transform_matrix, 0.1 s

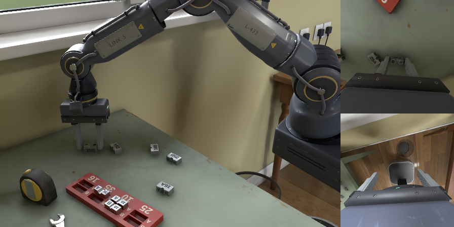R 443 41 255, 0 0 -100, 0 -100 0, 110. L 363 667 25, 0 0 -100, 56 83 0, 43. Camera -365 880 474, 76 -48 -45, -54 -84 -1
right matrix: 1.000 0.000 -0.002 0.443 0.000 -1.000 -0.001 0.041 -0.002 0.001 -1.000 0.255; gripper: 0.110
left matrix: -0.828 0.561 0.000 0.363 0.561 0.828 0.000 0.667 0.000 0.000 -1.000 0.025; gripper: 0.043

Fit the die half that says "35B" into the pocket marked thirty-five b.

right matrix: 1.000 0.000 -0.001 0.444 0.000 -1.000 0.000 0.041 -0.001 0.000 -1.000 0.255
left matrix: -0.828 0.561 0.001 0.364 0.561 0.828 0.000 0.667 -0.001 0.001 -1.000 0.024; gripper: 0.024
